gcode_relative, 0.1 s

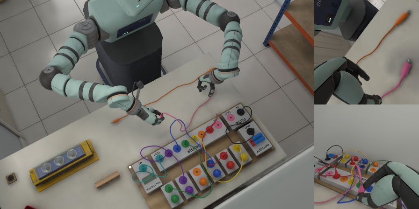R 657 -140 1018, 0 63 -78, 100 1 0, 1, tips 12 29 104, 13 49 106, 5 37 56. L 622 103 913, 38 -21 -90, 89 37 28, 23, tips 13 -15 105, 13 -64 105, 5 -37 62. Base. Camera 1042 -359 2180, -34 18 -92, 49 87 -1

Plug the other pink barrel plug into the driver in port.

T1 G91 G1 X0.0 Y0.0 Z0.0 A0.0 B0.0 C0.0 S0.0
T2 G91 G1 X0.1 Y-0.6 Z0.5 A-0.7 B0.0 C1.5 S18.4
T2 M100 (thumb) 0.3 -5.3 0.4
T2 M100 (index) 0.2 2.3 0.2
